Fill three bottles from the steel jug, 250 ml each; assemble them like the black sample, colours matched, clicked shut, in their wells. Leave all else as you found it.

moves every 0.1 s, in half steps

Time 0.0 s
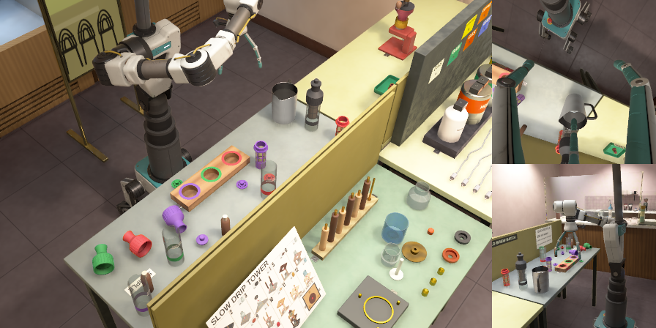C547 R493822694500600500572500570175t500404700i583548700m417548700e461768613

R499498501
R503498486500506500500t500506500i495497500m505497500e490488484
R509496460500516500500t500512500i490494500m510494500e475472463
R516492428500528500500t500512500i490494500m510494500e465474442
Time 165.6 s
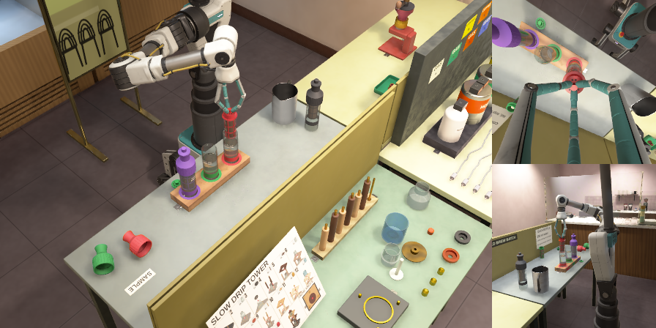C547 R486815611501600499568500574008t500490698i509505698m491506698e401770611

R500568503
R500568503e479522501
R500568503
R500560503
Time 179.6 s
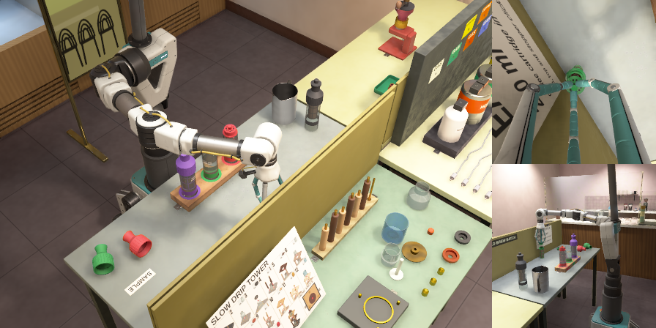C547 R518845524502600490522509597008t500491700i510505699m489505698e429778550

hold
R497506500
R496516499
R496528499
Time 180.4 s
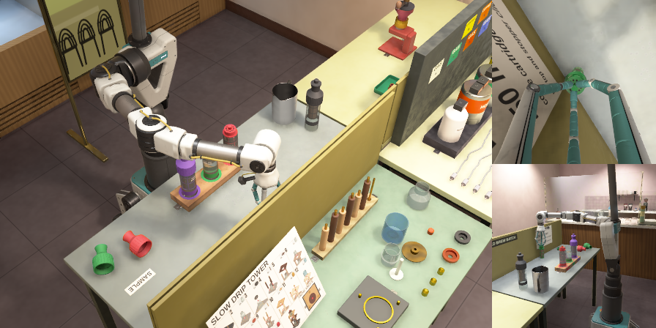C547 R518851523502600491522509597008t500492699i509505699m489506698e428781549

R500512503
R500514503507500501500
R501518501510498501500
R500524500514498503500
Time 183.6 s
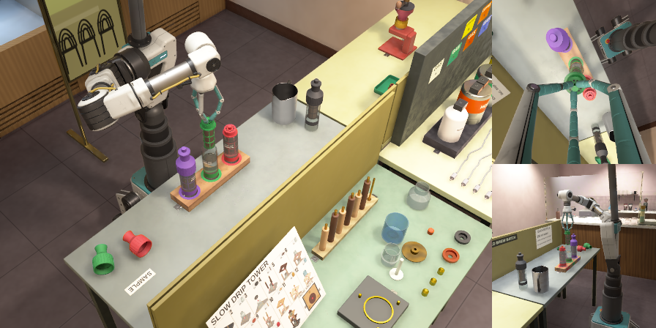C547 R467805589501600499521501598008t500493699i509506699m489506699e394753544

R491512514
hold
hold
hold
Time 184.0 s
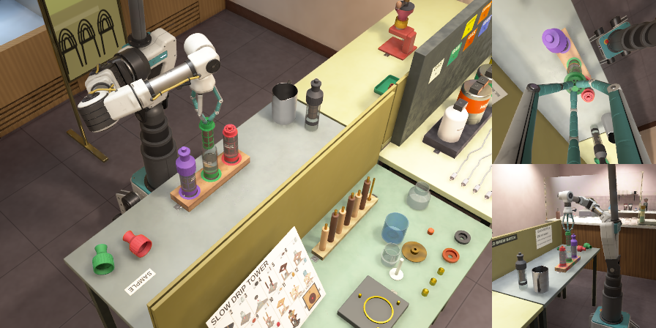C547 R466806590501600500521500598008t500493699i509506699m489506699e394753543

Rt500513495i484490493m518492493
hold
hold
hold
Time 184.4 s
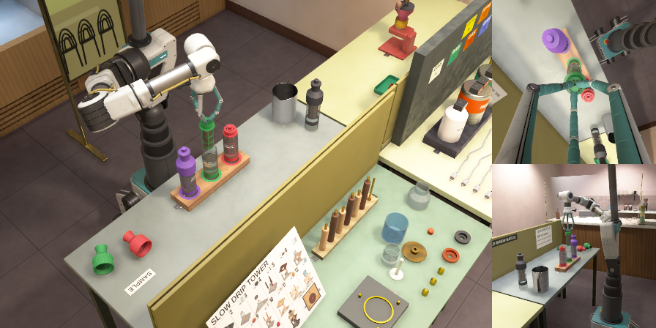C547 R466806590500600500521500598008t500493699i509506699m489506699e394753543

hold
R497498503
hold
hold
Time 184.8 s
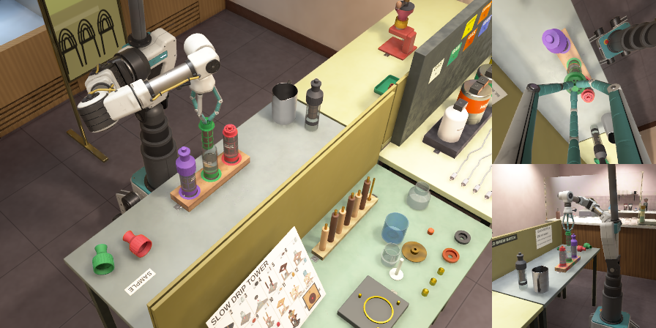C547 R466806590500600500521500598008t500493699i509506699m489506699e393753543

hold
hold
R500514503497500497500
R500530503496500496500
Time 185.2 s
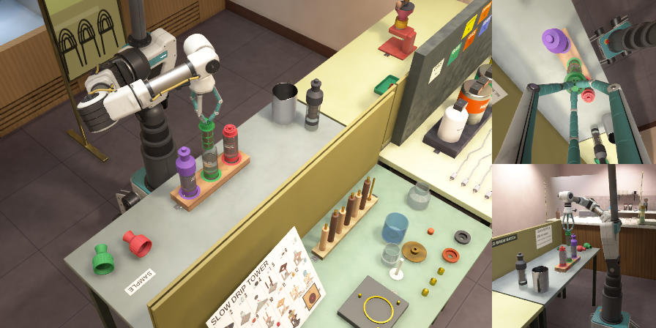C547 R466808590501600499521501598008t500493699i509506699m489506699e393754543

R500550503
R501558501
R501566501
R500570503
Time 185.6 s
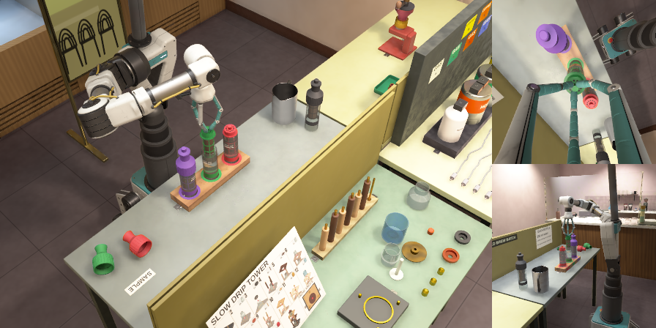C547 R466818589502600498521501598008t500493698i509506699m489506699e393758541

R499570504
R499570504
R500562503
R500554503
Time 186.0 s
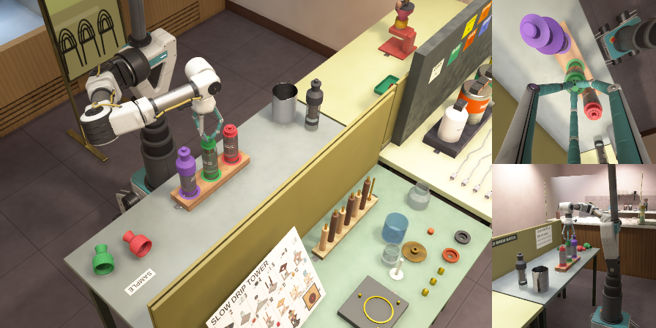C547 R466830589502600498521501598008t500493698i509506699m489506699e393763539

R500538503
R500526503t500509497i488493495m514494495
R500514503t500503499i496497499m505498499
Rt500499500i501500500m499500500
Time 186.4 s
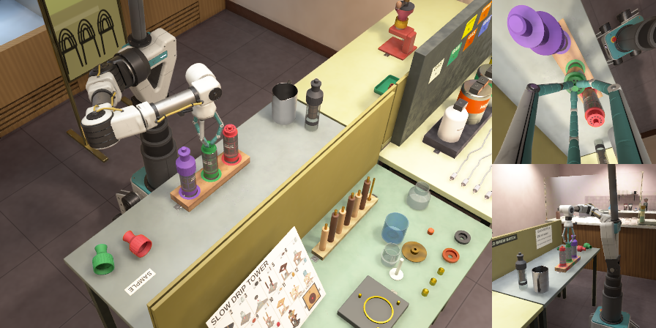C547 R466835589502600498521501598010t500492699i510506699m488507699e394766538

Rt500499500i501500500m499501500
R500500503t500498500i501501500m498501500
Rt500498500i502501500m498501500
Rt500493500i505503500m495503500
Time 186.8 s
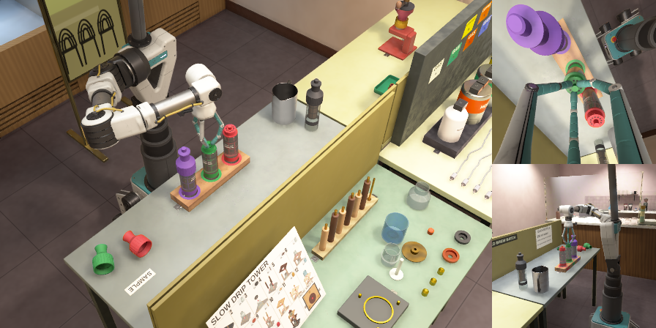C547 R466835589502600498521501598014t500489699i511507699m486508699e394766538

Rt500491500i508504500m495503500
Rt500492500i509505500m497502500
Ri508504501
R499488501i506503501m501500500
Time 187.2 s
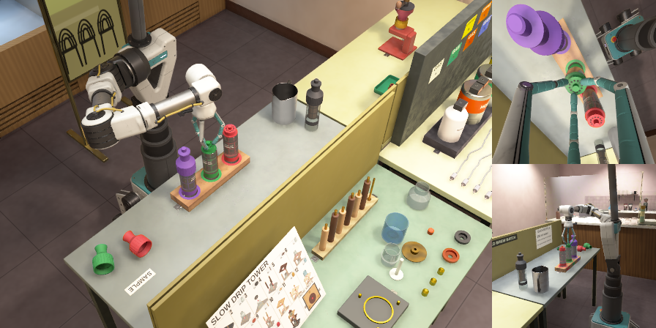C547 R466835589502600498521501598029t500480699i519511698m482510699e394766538

R496460499i505502502e484484501
R490432487t500493501i507503501m495503501e472474503
R476408465t500488500i508504500m490506500e448470501
R462402442t500487500m489506500
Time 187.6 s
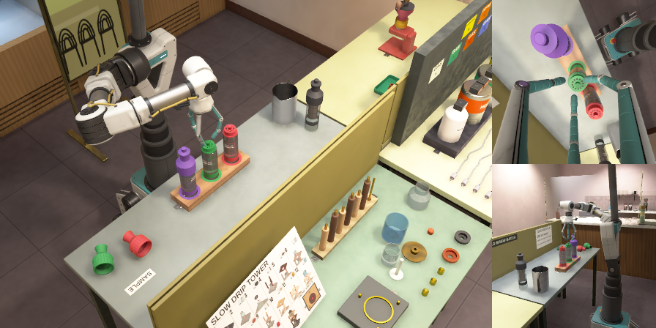C547 R464824585502600498521501598047t500471699i528516700m475514699e390762539

R446410421500498500500
R432428412
R420452405501498501500
R411476405500498503500
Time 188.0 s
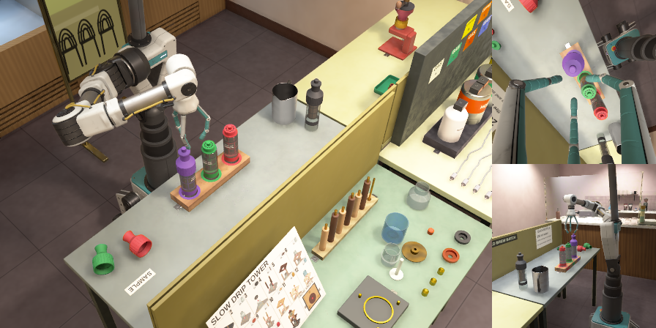C547 R452812570503600499520500598056t500466699i530517700m471517699e374763538

R407500406
R405520411499498501500
R404538415e381556511
R405550419500498503500e387556517
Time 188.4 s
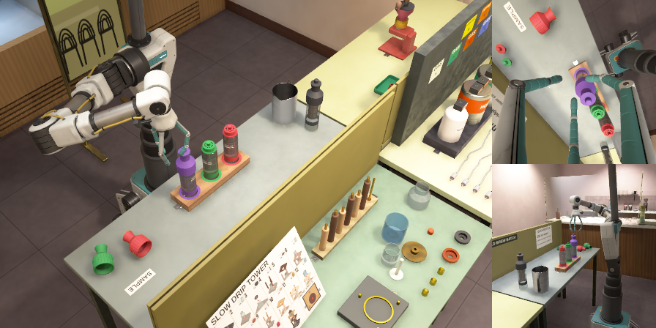C547 R436816554502600499519500598056t500466699i530517700m471517699e354771538

R407562423e391556524
R411570428500498503500
R412576432
R415580435499498501500
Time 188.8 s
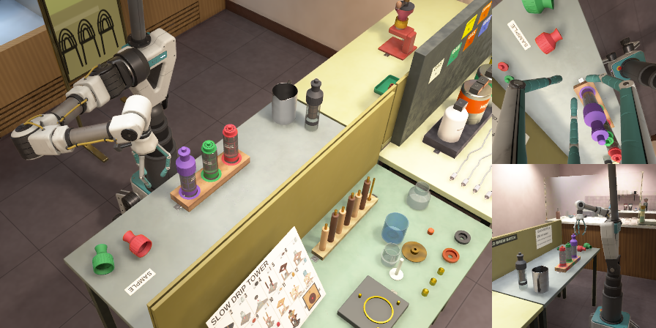C547 R420829541501600500518500598056t500466699i530517700m471517699e337781542

R418586438499498501500
R420590439
R422592439
R424594440499498501500
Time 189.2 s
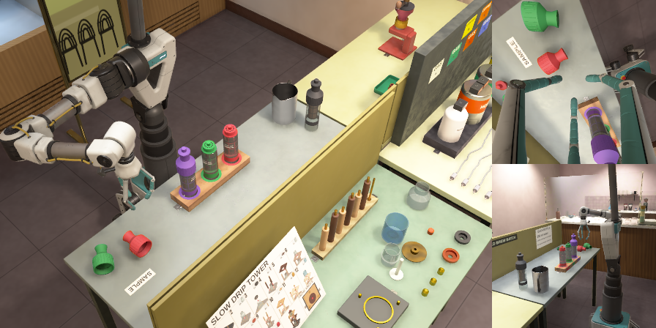C547 R406845530501600500517500599056t500466699i530517700m471517699e323789549

R428598442
R436596450
R452584463
R468562476
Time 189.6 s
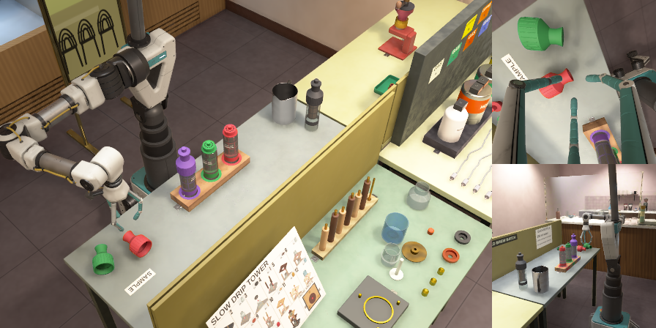C547 R396861521500600500516500599056t500466699i530517700m471517699e315793555

R484536487
R493516496
hold
R500498503500500500500
